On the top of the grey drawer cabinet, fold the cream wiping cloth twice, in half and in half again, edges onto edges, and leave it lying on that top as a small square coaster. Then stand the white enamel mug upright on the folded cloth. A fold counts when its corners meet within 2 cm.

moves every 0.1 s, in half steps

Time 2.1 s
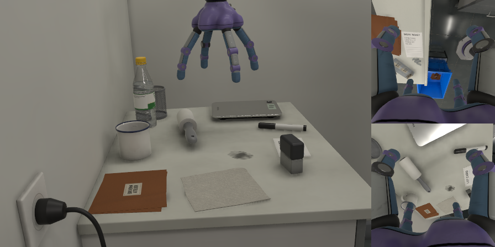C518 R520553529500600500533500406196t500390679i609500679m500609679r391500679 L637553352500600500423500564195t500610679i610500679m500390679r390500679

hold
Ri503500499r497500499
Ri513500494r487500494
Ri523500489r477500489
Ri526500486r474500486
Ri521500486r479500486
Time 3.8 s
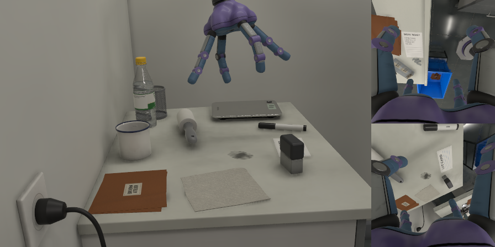C518 R534552509521594474536468413159t500409679i640500663m500587679r360500663 L637553352500600500423500564195t500610679i610500679m500390679r390500679

R527474418460502486500t500508500m500488500
R515470421462506489500t500508500m500488500
R508466422463508491500t500508500m500488500
R497462423462512493500t500508500m500488500
R490460426463514496500t500508500m500488500
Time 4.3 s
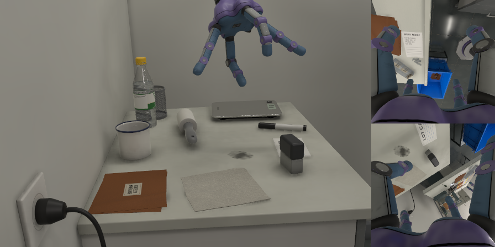C518 R538542486526577442527436428124t500423679i640500663m500566679r360500663 L637553352500600500423500564195t500610679i610500679m500390679r390500679

R481460434465518498500t500509500m500488500
R473460438468520501500t500510500m500488500
R465462443470522502500t500511500m500488500
R458462449473524503500t500512500m500488500
R446468460478528507500t500512500m500488500
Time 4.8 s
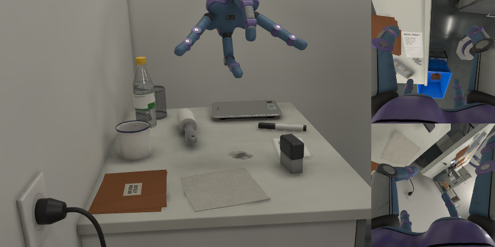C518 R530533471515561422517421441093t500438679i640500663m500550679r360500663 L637553352500600500423500564195t500610679i610500679m500390679r390500679

R437474469483532513500t500512500m500488500
R430484482491532520500t500512500m500488500
R429494496500528525500t500512500m500488500
R433498508506524530500t500512500m500487500
R440498515511520534500t500512500m500487500
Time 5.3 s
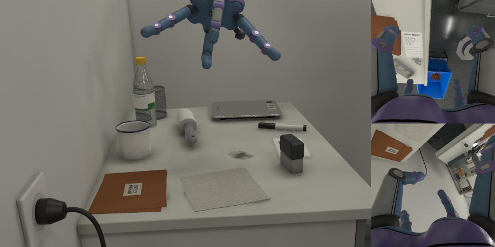C518 R510529468482557420518422440051t500459679i640500663m500530679r360500663 L637553352500600500423500564195t500610679i610500679m500390679r390500679

R443490518513516536500t500512500m500494499
R444482521513516536500t500512500m500494499
R445470523513516536500t500512500
R449460524511516536500t500501499m500496499
R451450525509518535500t500503498i504500497m500491497r496500497
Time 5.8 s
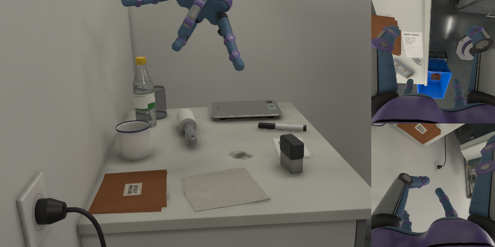C518 R497523473456556430531436430029t500474679i640500663m500522678r360500663 L637553352500600500423500564195t500610679i610500679m500390679r390500679

R452442528506518536500t500502499i506500495m500498499r494500495
R457434532507520534500t500507498i503500497m500495497r497500497
R463426540508524532500t500509497i496500503m500492495r504500503
R472426550510526527500t500508497i492500506m500490495r508500506
R484434562512530519500t500498503i504500497m500507504r496500497
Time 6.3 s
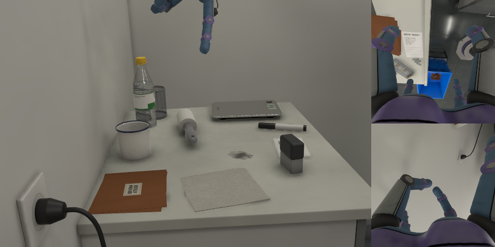C518 R485506483430544444534451419009t500483675i640500663m500511673r360500663 L637553352500600500423500564195t500610679i610500679m500390679r390500679

R501446570518528510500t500496502i505500496m500505503r495500496
R520456569523524502500t500495503i506500495m500509505r494500495
R541466563525518494500t500499501m500505502
R561472555527512488500m500504502
R581476546527502484500
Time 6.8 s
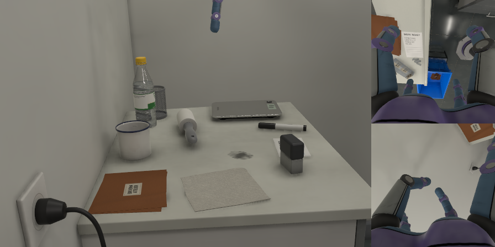C518 R494494502422554469518471406023t500478679i646500658m500521678r354500658 L637553352500600500423500564195t500610679i610500679m500390679r390500679

R596476534527490482500
R578484519521488484500
R540494508512494491500
hold
hold
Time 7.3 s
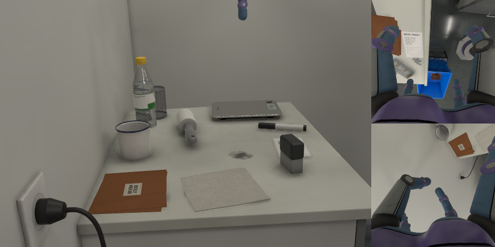C518 R507492505428564472521481404023t500479678i646500658m500521679r354500658 L637553352500600500423500564195t500610679i610500679m500390679r390500679

hold
R513532481491498488500
R526566462483494477500
R535584455476494471500
R537582454476494471500
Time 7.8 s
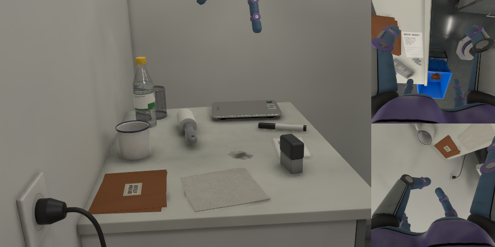C518 R512503499438569463520469407023t500479678i646500658m500521679r354500658 L637553352500600500423500564195t500610679i610500679m500390679r390500679

R541576455476494471500
R543572456476494471500
R545568456476496471500
R547564457476496471500
R551560458476498471500
